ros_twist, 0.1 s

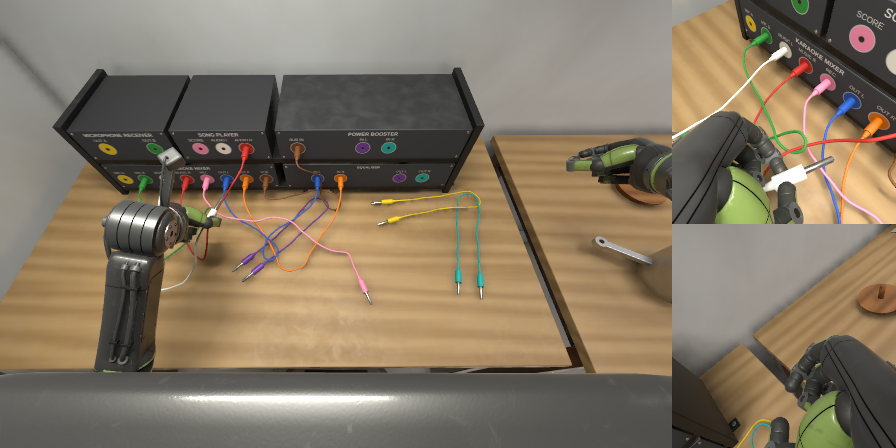R 463 -429 261, 54 52 -67, 56 -81 -18, 14, tips 17 27 106, 17 68 108, 6 44 74, -10 40 66, -22 39 59. L 407 257 137, 37 -43 -82, -40 -87 27, 0, tips 19 -36 106, 18 -56 108, 6 -45 62, -10 -43 56, -22 -42 51. Base. Head 0 58. Camera 89 -1 640, 53 0 -85, 0 -100 0

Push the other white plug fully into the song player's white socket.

right_twist: {linear: {x: 0.004, y: -0.001, z: -0.002}, angular: {x: 0.00, y: 0.00, z: 0.00}}
right_gripper: {position: 0.014}
right_thumb: {thumb_x: 0.000, thumb_y: 0.000, thumb_z: 0.000}
right_index: {index_x: 0.000, index_y: 0.000, index_z: 0.000}
right_middle: {middle_x: 0.000, middle_y: 0.000, middle_z: 0.000}
right_ring: {ring_x: 0.000, ring_y: 0.000, ring_z: 0.000}
right_little: {little_x: 0.000, little_y: 0.000, little_z: 0.000}
left_twist: {linear: {x: 0.135, y: 0.010, z: 0.068}, angular: {x: -0.16, y: 0.07, z: 1.09}}
left_gripper: {position: 0.000}
left_thumb: {thumb_x: 0.000, thumb_y: 0.000, thumb_z: 0.000}
left_index: {index_x: 0.000, index_y: 0.000, index_z: 0.000}
left_middle: {middle_x: 0.000, middle_y: 0.000, middle_z: 0.000}
left_ring: {ring_x: 0.000, ring_y: 0.000, ring_z: 0.000}
left_little: {little_x: 0.000, little_y: 0.000, little_z: 0.000}
cmd_vel: {linear: {x: 0.000, y: 0.000}, angular: {z: 0.00}}
head: {pan: 0.00, tilt: 0.00}
